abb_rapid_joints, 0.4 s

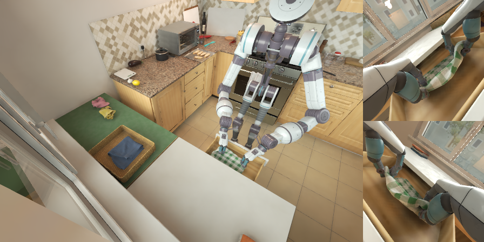R joints 24 12 -31 90 6 -46 15, 680 -6 714, 20 7 -98, 92 34 21, 0, tips 23 47 152, 30 68 154, 6 68 154. L joints 25 35 -36 93 22 -36 18, 679 188 714, 21 -8 -98, -92 33 -22, 4, tips 23 -45 154, 32 -69 155, 6 -70 154. Torso joints 548. Base. Camera 1465 237 1859, -54 -45 -71, -62 79 -4
T_ROB_R: MoveAbsJ [23.7,12.4,-31.2,90.3,5.8,-46.5,14.6], vmax, fine, tool0;
T_ROB_R: g_MoveTo 0.3;
T_ROB_R: Set_thumb [22.9,47.3,152.3];
T_ROB_R: Set_index [30.1,68.4,154.4];
T_ROB_R: Set_middle [5.6,67.5,154.5];
T_ROB_L: MoveAbsJ [25.4,34.6,-35.6,92.6,22.4,-36.3,18.3], vmax, fine, tool0;
T_ROB_L: g_MoveTo 4.3;
T_ROB_L: Set_thumb [22.8,-44.7,154.0];
T_ROB_L: Set_index [32.5,-69.0,154.9];
T_ROB_L: Set_middle [5.7,-69.8,153.8];
Set_torso [548.3];
Set_base [0.0,0.0,0.0];

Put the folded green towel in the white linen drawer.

T_ROB_R: MoveAbsJ [23.6,12.3,-31.6,90.3,6.3,-49.6,14.4], vmax, fine, tool0;
T_ROB_R: g_MoveTo 0.0;
T_ROB_R: Set_thumb [24.5,72.4,142.2];
T_ROB_R: Set_index [29.1,49.7,146.4];
T_ROB_R: Set_middle [6.9,59.3,150.2];
T_ROB_L: MoveAbsJ [25.8,34.8,-36.8,92.7,23.3,-39.5,17.9], vmax, fine, tool0;
T_ROB_L: g_MoveTo 0.0;
T_ROB_L: Set_thumb [24.7,-75.8,141.0];
T_ROB_L: Set_index [29.4,-49.1,146.2];
T_ROB_L: Set_middle [6.3,-61.0,149.7];
Set_base [0.2,0.0,0.0];
